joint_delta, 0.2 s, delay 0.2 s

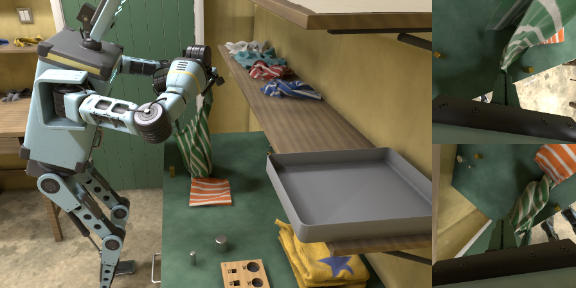R joints 106 38 -60 101 -90 93 101, 523 -134 1124, 20 35 -91, -58 -71 -40, 2. L joints 96 22 -83 122 -118 81 71, 391 -29 952, 22 -34 -91, -48 -85 20, 2. Torso joints 448. Base. Camera 411 -1385 1600, 10 88 -47, 99 -11 0

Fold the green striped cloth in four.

R498580546534548507551499 L528487507479523481386499 B500500500
